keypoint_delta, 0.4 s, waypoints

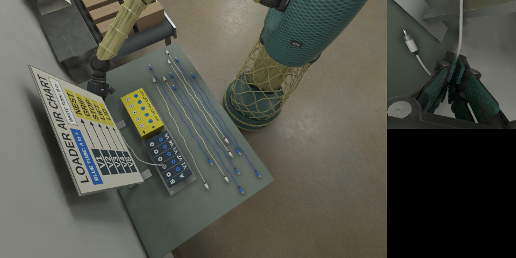R -445 901 414, -21 63 -74, -51 -72 -47, 3. Base. Camera 1809, 4 94 34, 100 -4 0

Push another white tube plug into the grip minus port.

R501498499499497499504503503 B499500500
